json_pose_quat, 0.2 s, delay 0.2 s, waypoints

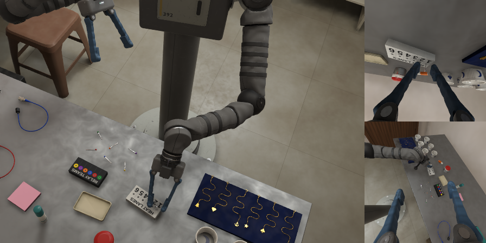R 391 -176 392, 54 42 -73, 81 -50 31, 124. L 708 28 43, 65 -11 -75, 16 99 -1, 30. Camera 1210 86 1320, -55 -2 -84, -15 99 8
{"right": {"position": [0.391, -0.176, 0.392], "rotation": [0.037, -0.784, -0.501, -0.365], "gripper": 0.124}, "left": {"position": [0.708, 0.028, 0.043], "rotation": [0.352, 0.075, 0.932, -0.033], "gripper": 0.030}}

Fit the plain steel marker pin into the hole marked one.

{"left": {"position": [0.699, 0.027, 0.071], "rotation": [0.355, 0.075, 0.931, -0.033]}}
